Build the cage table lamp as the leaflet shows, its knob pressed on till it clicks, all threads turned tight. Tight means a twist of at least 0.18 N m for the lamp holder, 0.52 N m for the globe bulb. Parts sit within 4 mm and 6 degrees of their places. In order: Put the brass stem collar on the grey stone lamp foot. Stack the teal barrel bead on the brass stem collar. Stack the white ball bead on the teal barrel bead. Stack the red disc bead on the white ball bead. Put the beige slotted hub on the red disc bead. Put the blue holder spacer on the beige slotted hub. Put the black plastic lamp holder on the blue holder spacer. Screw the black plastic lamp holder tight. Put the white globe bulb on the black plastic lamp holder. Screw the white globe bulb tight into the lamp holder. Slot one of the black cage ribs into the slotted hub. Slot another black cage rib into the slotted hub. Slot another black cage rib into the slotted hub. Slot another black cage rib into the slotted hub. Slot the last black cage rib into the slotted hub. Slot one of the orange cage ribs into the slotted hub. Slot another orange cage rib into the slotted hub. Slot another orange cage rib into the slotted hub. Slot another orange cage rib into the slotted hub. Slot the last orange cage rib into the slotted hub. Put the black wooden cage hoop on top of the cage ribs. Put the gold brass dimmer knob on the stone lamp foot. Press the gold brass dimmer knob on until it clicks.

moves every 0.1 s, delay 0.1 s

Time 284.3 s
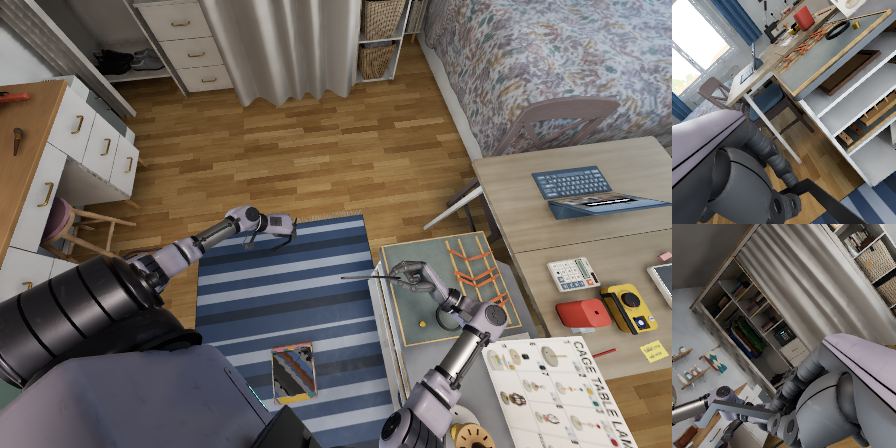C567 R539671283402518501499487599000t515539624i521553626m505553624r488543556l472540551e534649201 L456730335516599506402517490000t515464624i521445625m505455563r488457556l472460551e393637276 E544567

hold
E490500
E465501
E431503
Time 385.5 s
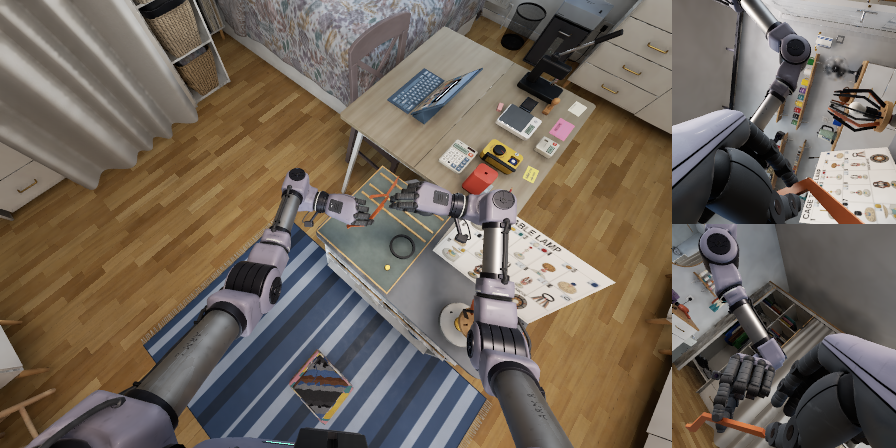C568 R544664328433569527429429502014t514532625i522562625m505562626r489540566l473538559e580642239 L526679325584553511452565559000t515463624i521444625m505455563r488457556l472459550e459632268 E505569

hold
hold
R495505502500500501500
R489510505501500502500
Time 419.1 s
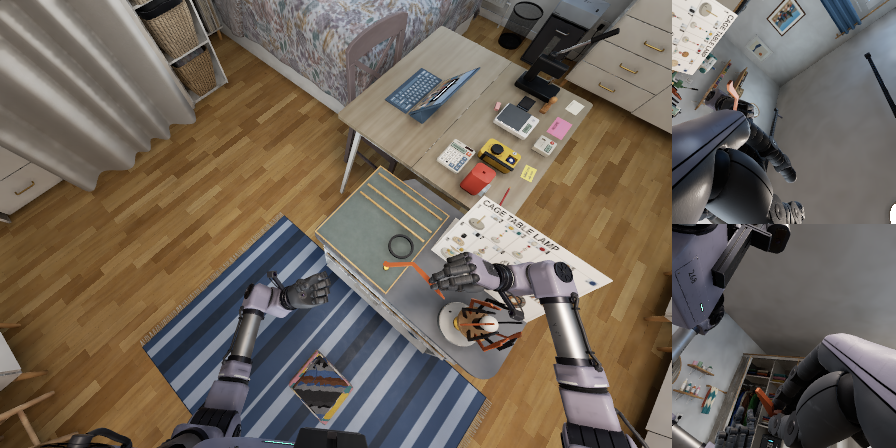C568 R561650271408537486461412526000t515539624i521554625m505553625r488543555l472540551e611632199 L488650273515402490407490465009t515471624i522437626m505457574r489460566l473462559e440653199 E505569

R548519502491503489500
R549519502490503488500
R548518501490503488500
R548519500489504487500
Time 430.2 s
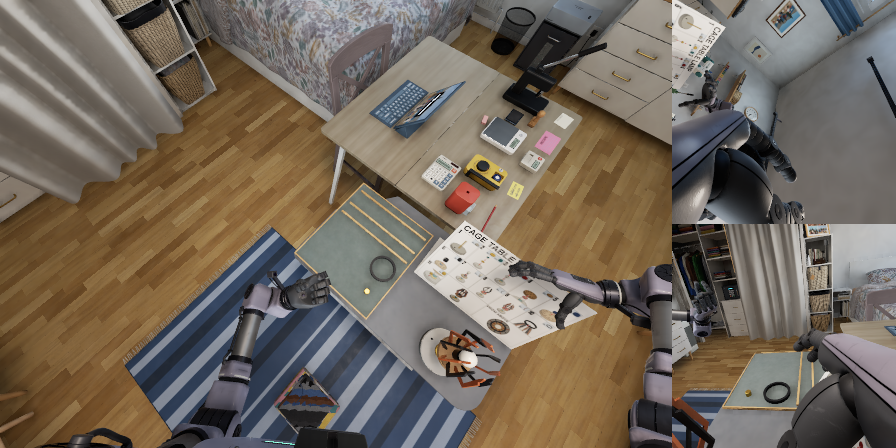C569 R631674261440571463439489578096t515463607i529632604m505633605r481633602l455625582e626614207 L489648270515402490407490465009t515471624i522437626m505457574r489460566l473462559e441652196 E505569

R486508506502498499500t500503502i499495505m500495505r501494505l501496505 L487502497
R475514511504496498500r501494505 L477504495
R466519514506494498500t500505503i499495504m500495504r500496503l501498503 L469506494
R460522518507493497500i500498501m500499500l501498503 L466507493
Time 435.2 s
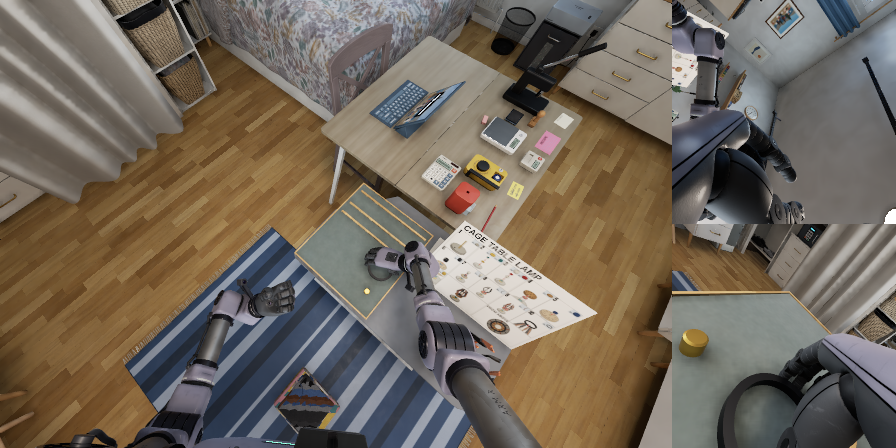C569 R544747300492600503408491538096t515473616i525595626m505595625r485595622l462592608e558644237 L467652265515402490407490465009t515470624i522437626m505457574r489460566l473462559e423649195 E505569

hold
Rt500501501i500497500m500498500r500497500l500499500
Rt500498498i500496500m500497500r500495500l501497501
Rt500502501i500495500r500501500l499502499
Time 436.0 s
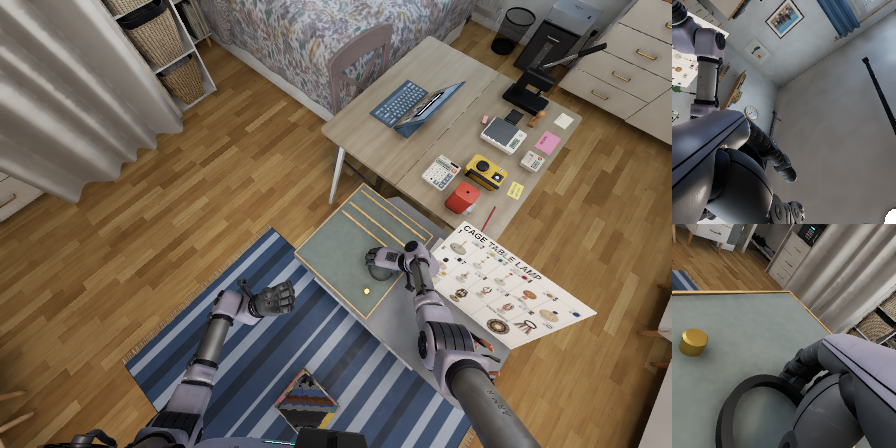C569 R545747300493600503408492538096t515478619i525592625m505593625r485595622l463590609e558644237 L467652265515402490407490465009t515470624i522437626m505457574r489460566l473462559e423649195 E505569

R498500499i499486500m500489500r501488500l502493500
Rt499513503
Rt499513503i499485500m500489499r500498500
Rt499515503i499484500r500498500
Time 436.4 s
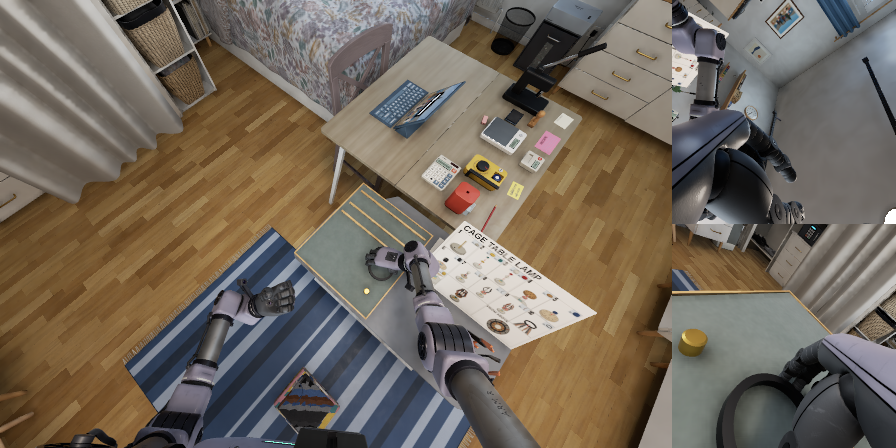C569 R544747300493600503408492538095t515481620i525591625m505591626r486584622l465581610e558645236 L467652265515402490407490465009t515470624i522437626m505457574r489460566l473462559e423649195 E505569

hold
R499499499
R500490498500501501500
R501478497498504501500
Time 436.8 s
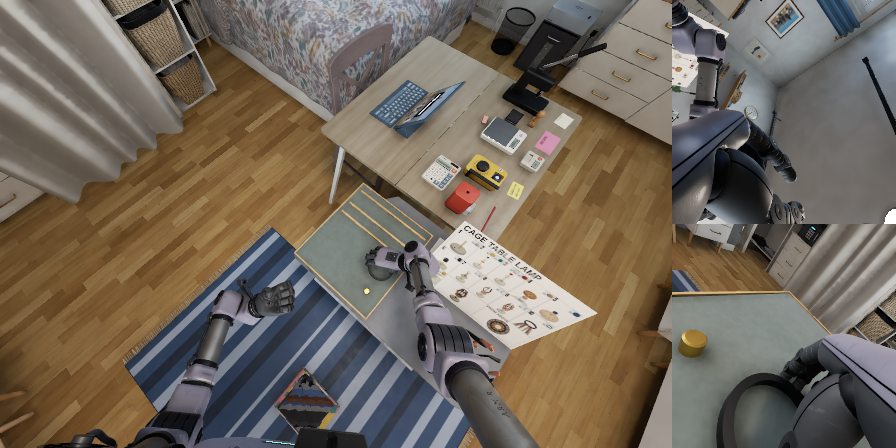C569 R544746300492600503408492538094t515482620i525592625m505592626r486585622l465582609e558645236 L467652265515402490407490465009t515470624i522437626m505457574r489460566l473462559e423649195 E505569

R506467493493511500500
R511459489489519499500t498513503m500488499
R515457484488525498500
R518457480487528497500
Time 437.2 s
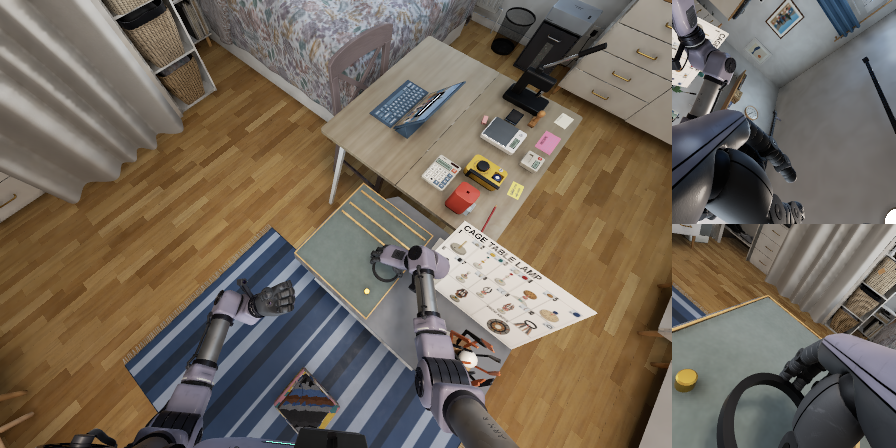C569 R548731296493600494418498557094t515482620i525592625m505592626r486585622l465582609e556651219 L467652265515402490407490465009t515470624i522437626m505457574r489460566l473462559e423649195 E505569

R520458478487530496500
R522458476488531495500t498512502
R522461474489530495500
R523462473490530494500
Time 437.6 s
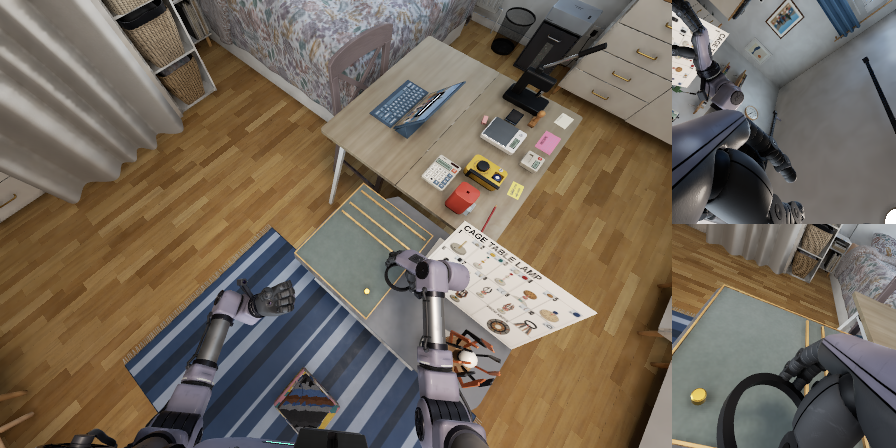C569 R556713285493598479450514585094t515482620i525592625m505592626r486585622l465582609e555653201 L467652265515402490407490465009t515470624i522437626m505457574r489460566l473462559e423649195 E505569

R523462472491531493500
R523464472492531492500
R523464470493531491500
R524465470494531490500
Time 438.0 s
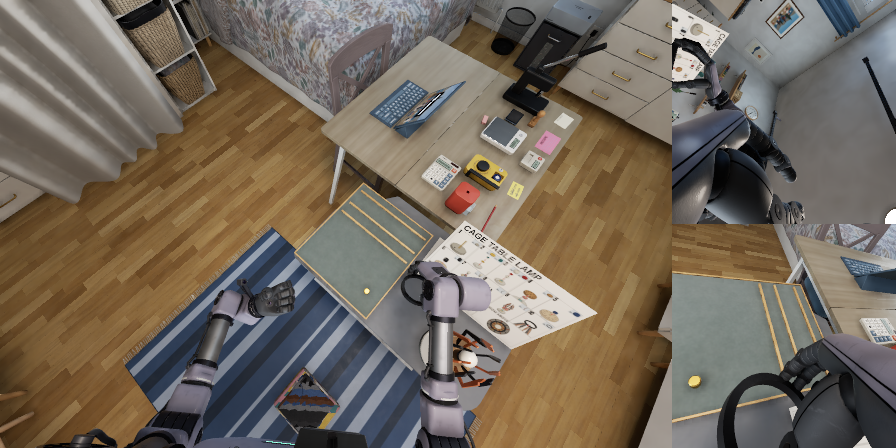C569 R566697273491595472495528596094t515482620i525592625m505592626r486585622l465582609e553652188 L467652265515402490407490465009t515470624i522437626m505457574r489460566l473462559e423649195 E505569

R524465468494532489500
R523468468494531489500t498511502i499482500
R522469469495531489500
R522471469496531488500
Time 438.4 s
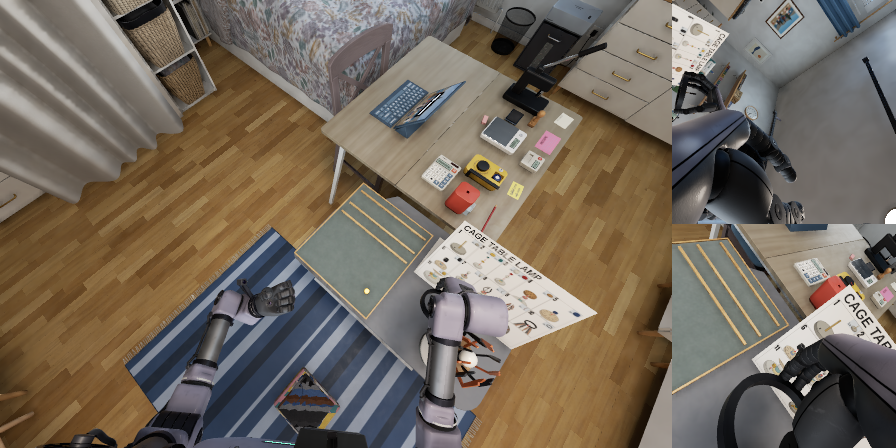C569 R576682259491595469542532585094t515482620i525592625m505592626r486585622l465582609e548650180 L467652265515402490407490465009t515470624i522437626m505457574r489460566l473462559e423649195 E505569

R521473469497531488500
R520476469498531487500
R520478469500531486500
R519481468501531486500
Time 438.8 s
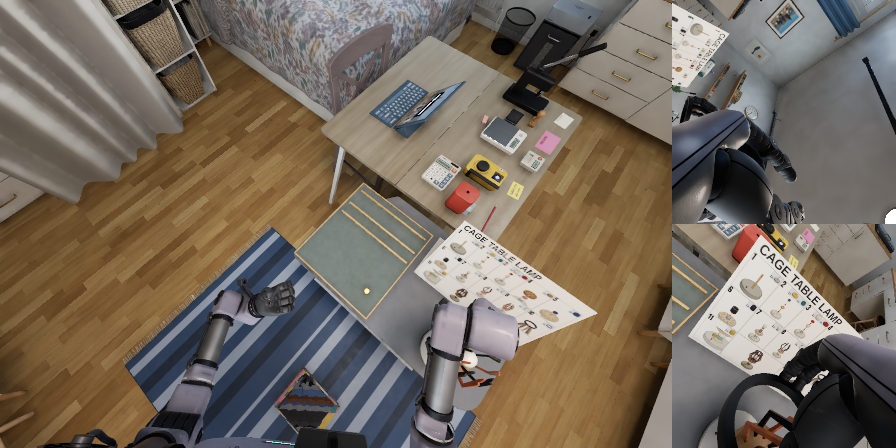C569 R584671246494595470580523555094t514482620i525592625m505592626r486585622l465582609e544649176 L467652265515402490407490465009t515470624i522437626m505457574r489460566l473462559e423649195 E505569

R517485468503531487500
R517489469506530488500
R515494470510529488500
R513498472512527490500
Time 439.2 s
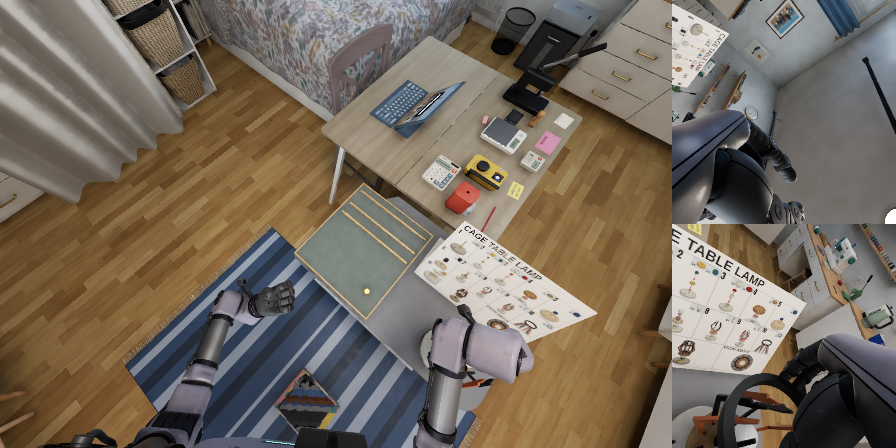C569 R592666233499598479599504515094t514482620i525592625m505592626r486585622l465582609e543646169 L467652265515402490407490465009t515470624i522437626m505457574r489460566l473462559e423649195 E505569

R510504476513523492500
R508510482512517494500
R504514489508510496500t499510502
R502514495504505498500
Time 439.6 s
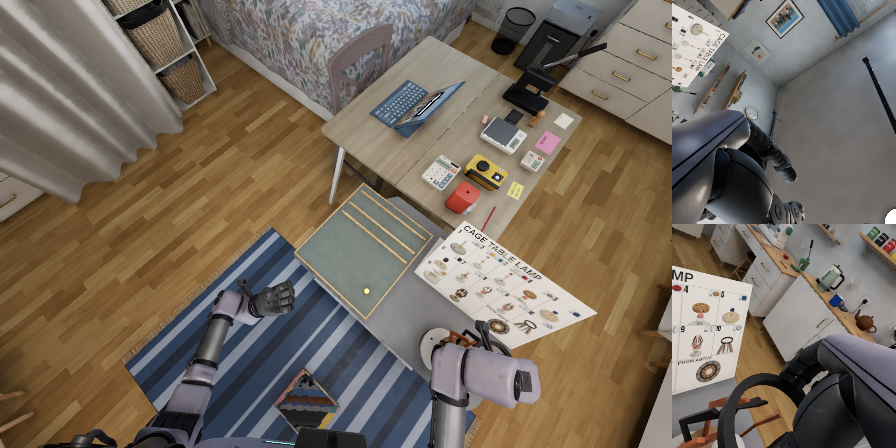C569 R596668224506600496598493484094t514482620i525592625m505592626r486585622l465582609e545640155 L467652265515402490407490465009t515470624i522437626m505457574r489460566l473462559e423649195 E505569

R501509499
hold
hold
hold
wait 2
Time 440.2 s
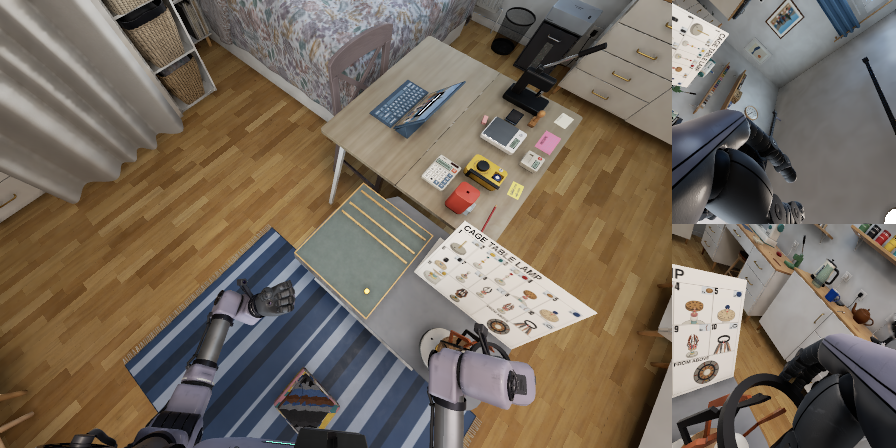C569 R596671224507600498598493481094t514482620i525591625m505591626r486585622l465582609e545638152 L467652265515402490407490465009t515470624i522437626m505457574r489460566l473462559e423649195 E505569

R499500500
hold
hold
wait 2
R501502500
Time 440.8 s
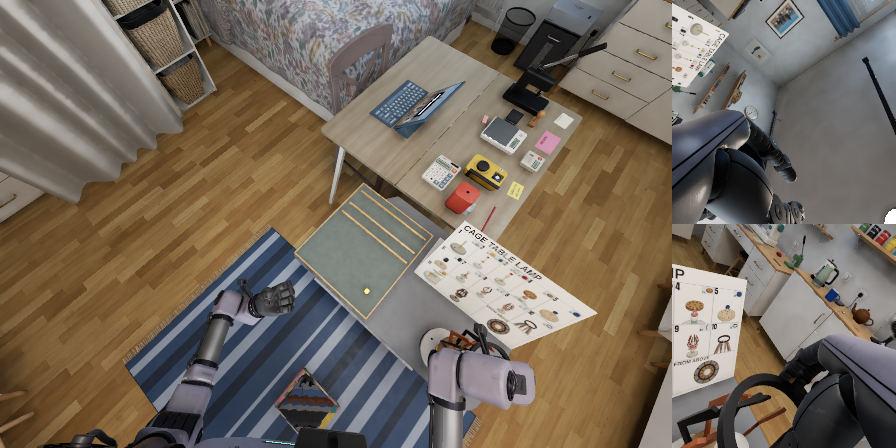C569 R596671224507600498598493481094t514482620i525591625m505591626r486585622l465582609e545638152 L467652265515402490407490465009t515470624i522437626m505457574r489460566l473462559e423649195 E505569

R501503500499500501500t500510503
R501504500
R501504501499500500500
R501505501499500500500
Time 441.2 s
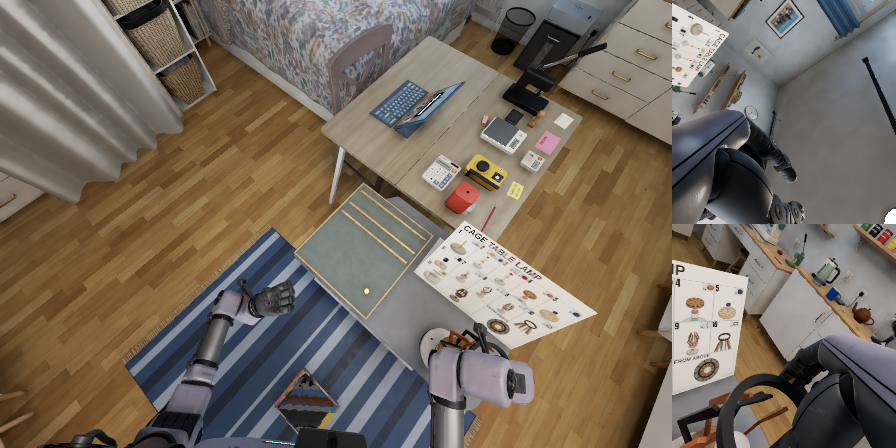C569 R596673224506600497598493481095t515481620i525591625m505591626r486585622l465582609e546638152 L467652265515402490407490465009t515470624i522437626m505457574r489460566l473462559e423649195 E505569

R500505501
R500505500
R500505500
R500505500
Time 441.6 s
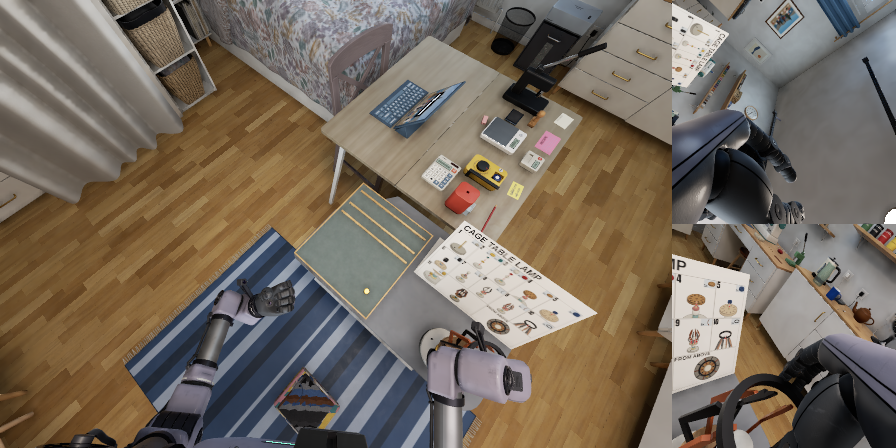C569 R597675224506600497598493481095t515481620i525591625m505591626r486585622l465582609e547638152 L467652265515402490407490465009t515470624i522437626m505457574r489460566l473462559e423649195 E505569

R500505500
R500505500
R500505500
R500504500
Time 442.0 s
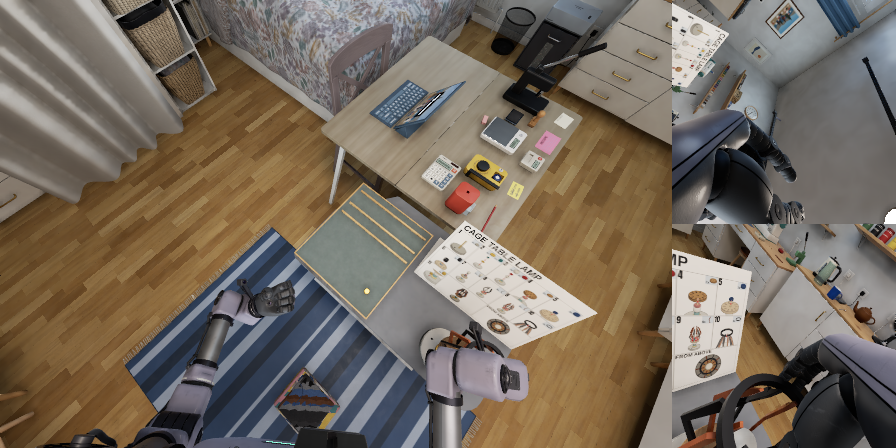C569 R597677224506600497598493481095t515481620i525591625m505591626r486585622l465582609e547638152 L467652265515402490407490465009t515470624i522437626m505457574r489460566l473462559e423649195 E505569

R500505500
R500505500
R500505500
R500505500
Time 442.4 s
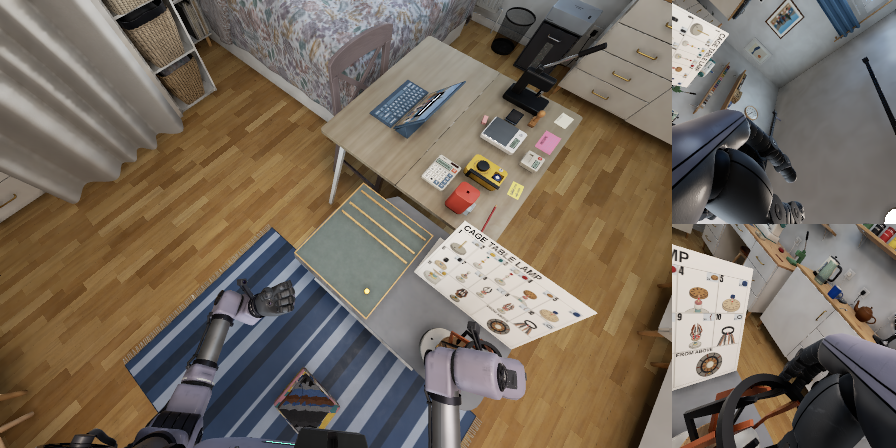C569 R597679224506600497598493481095t515481620i525591625m505591626r486585622l465582609e547638152 L467652265515402490407490465009t515470624i522437626m505457574r489460566l473462559e423649195 E505569

R500504500
R500502499
hold
R500501500
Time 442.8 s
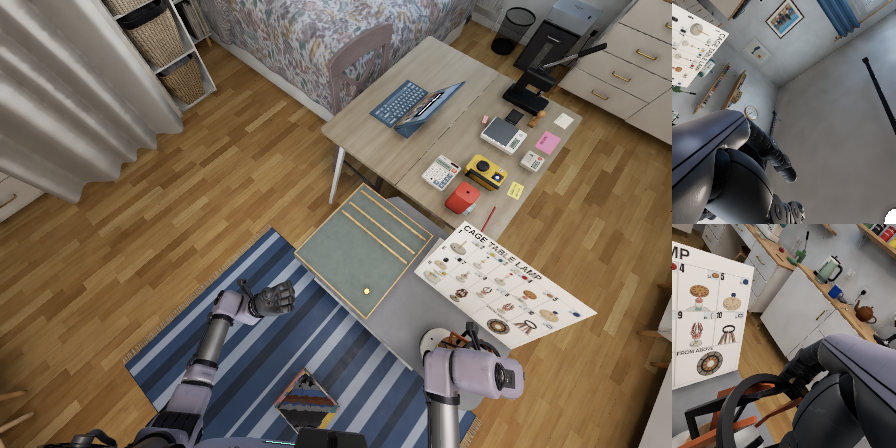C569 R597681224507600497598493481095t515481620i525591625m505591626r486585622l465582609e547638152 L467652265515402490407490465009t515470624i522437626m505457574r489460566l473462559e423649195 E505569

hold
Rt499509502i499487500m500492499r500499500
Rt500503501i500496500m500497500
Rt500499500i500501500m500501500r500501500
R499500500l500501500
Rt500499499m500501500r500501500l500502500
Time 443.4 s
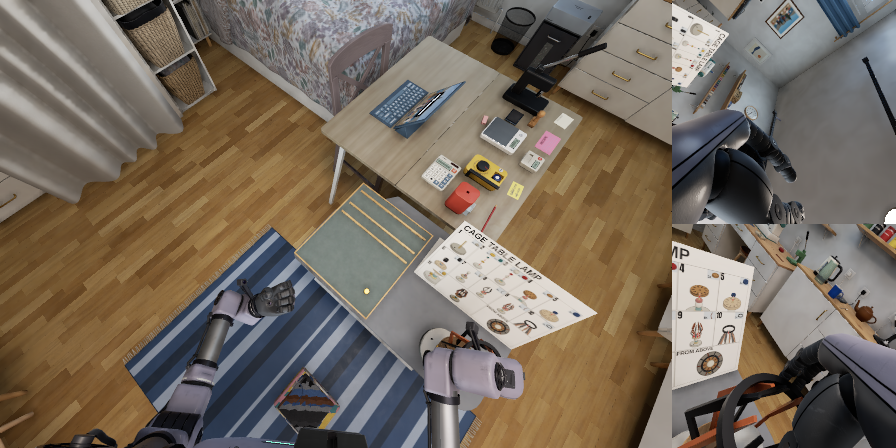C569 R597681224507600497598493481096t515479619i525593625m505593626r486585622l465582609e547638152 L467652265515402490407490465009t515470624i522437626m505457574r489460566l473462559e423649195 E505569

R500500500i500501500r500501500
Rt500498498i500503500m500503500r500503500l499503500
Rt500494497i501509500m500508500r499509500l499507500
Rt500492496i501513498m500515499r499513500l498511498
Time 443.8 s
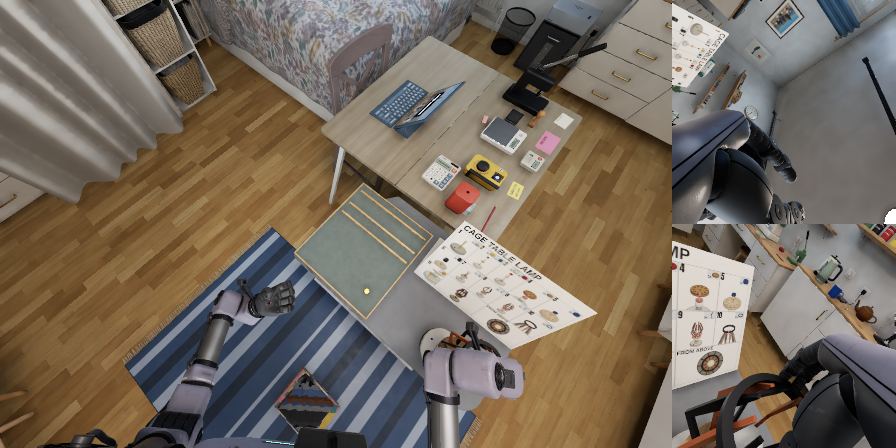C569 R597681224506600497598493481096t515477618i525595625m505595626r486588622l464585609e547638152 L467652265515402490407490465009t515470624i522437626m505457574r489460566l473462559e423649195 E505569

Rt500491493i502517494m500519495r498517499l497513495
Rt500489491i502516491m500516493r498521494l497512494
Rt500490491i502515490m500513492r498519491l497515491
Ri501510493m500510493r499512493l496518488
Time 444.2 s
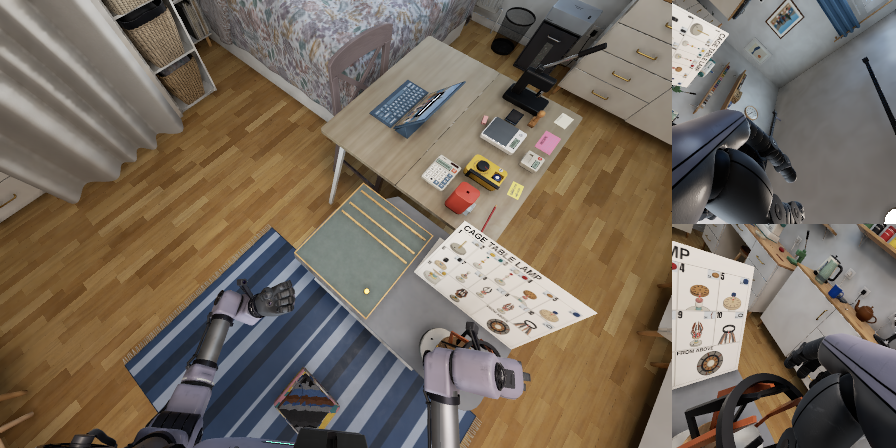C569 R597681224506600497598493481096t515466610i527615619m505615620r483610619l461598605e547638152 L467652265515402490407490465009t515470624i522437626m505457574r489460566l473462559e423649195 E505569

Rm500507495r499510494
Rt500500499r499507496
Rt500501500l499504496
R500501500t500502501l499504496
